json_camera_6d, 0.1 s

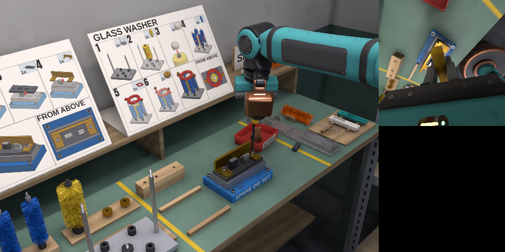R 180 -20 1146, 3 87 50, 100 0 -6, 19. Camera 749, -4 -87 -50
{"arm": {"position": [0.180, -0.020, 1.146], "rotation": [0.054, -0.502, 0.863, 0.998, -0.002, -0.064], "gripper": 0.019}}

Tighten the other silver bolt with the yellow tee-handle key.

{"arm": {"position": [0.180, -0.019, 1.146], "rotation": [0.072, -0.500, 0.863, 0.997, 0.004, -0.081], "gripper": 0.000}}
